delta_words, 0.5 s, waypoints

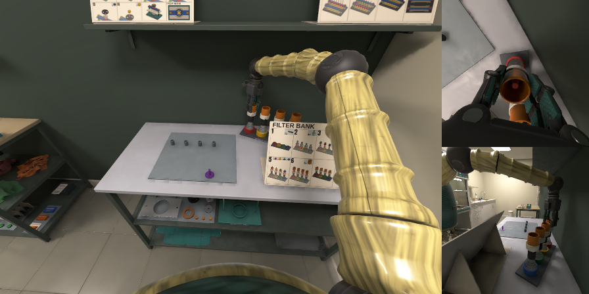R 192 456 916, 0 100 0, 81 0 59, 45. Base. Head -13 40. Camera 643, 0 64 76, 100 0 0

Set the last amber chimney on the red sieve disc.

R left 1 up 13 near 5 tipaway 0 open 44
